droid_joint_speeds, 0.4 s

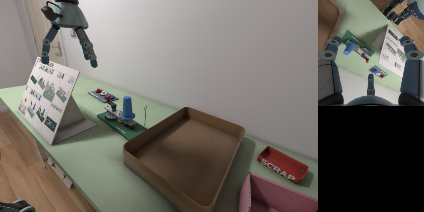R joints 32 -3 119 4 59 -123, 302 -180 320, 0 0 -100, 1 100 0, 142, tips 0 -81 147, 70 40 147, -70 40 147. Torso joints 296. Base. Camera -2 -637 403, 81 39 -43, 47 -88 8

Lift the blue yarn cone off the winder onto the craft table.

[-0.02, 0.51, -0.35, 0.00, -0.16, 0.25, 0.21, 0.000, 0.028, 0.001, -0.032, -0.018, 0.001, 0.032, -0.018, 0.001, 0.000, 0.001, -0.001, 0.000]
